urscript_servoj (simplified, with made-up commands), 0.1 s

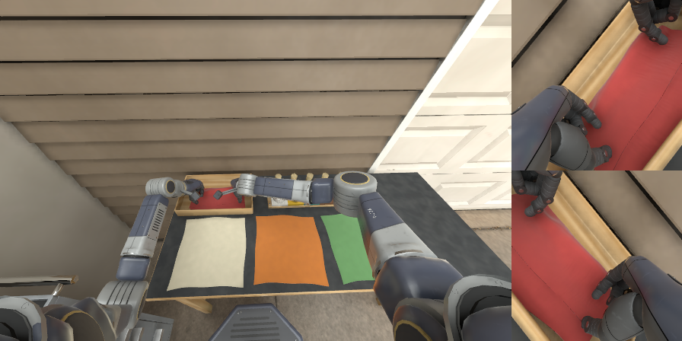R joints 6 69 -101 65 41 -48 62, 573 60 29, 0 0 -100, 94 33 0, 14, tips 15 26 125, 15 67 126, 6 44 74, -10 40 66, -21 39 59. L joints 40 31 -43 77 32 -65 -20, 574 238 27, 0 0 -100, -94 35 0, 14, tips 15 -26 125, 15 -67 126, 7 -44 74, -10 -40 66, -22 -39 59. Torso joints 610. Base. Camera 115 -2 672, 69 -3 -72, -4 -100 0
right: servoj([0.0998, 1.2072, -1.7677, 1.1321, 0.7116, -0.8462, 1.0812])
right: rq_move(217)
right: set_thumb([0.015, 0.026, 0.125])
right: set_index([0.015, 0.067, 0.126])
right: set_middle([0.006, 0.044, 0.074])
right: set_ring([-0.010, 0.040, 0.066])
right: set_little([-0.021, 0.039, 0.059])
left: servoj([0.7019, 0.5349, -0.7565, 1.3521, 0.5671, -1.1283, -0.3431])
left: rq_move(217)
left: set_thumb([0.015, -0.026, 0.125])
left: set_index([0.015, -0.067, 0.126])
left: set_middle([0.007, -0.044, 0.074])
left: set_ring([-0.010, -0.040, 0.066])
left: set_little([-0.022, -0.039, 0.059])
set_torso([0.610])
set_base([0.000, 0.000, 0.0000])

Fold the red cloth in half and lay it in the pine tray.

right: servoj([0.1017, 1.2277, -1.7515, 1.1352, 0.7384, -0.8597, 1.0556])
right: rq_move(198)
right: set_thumb([0.015, 0.022, 0.125])
right: set_index([0.015, 0.072, 0.125])
right: set_little([-0.021, 0.040, 0.059])
left: servoj([0.6926, 0.5610, -0.7480, 1.3590, 0.5761, -1.1539, -0.3295])
left: rq_move(195)
left: set_thumb([0.015, -0.021, 0.125])
left: set_index([0.015, -0.072, 0.126])
left: set_ring([-0.010, -0.040, 0.065])
left: set_little([-0.021, -0.039, 0.059])
set_base([0.000, 0.000, -0.0001])
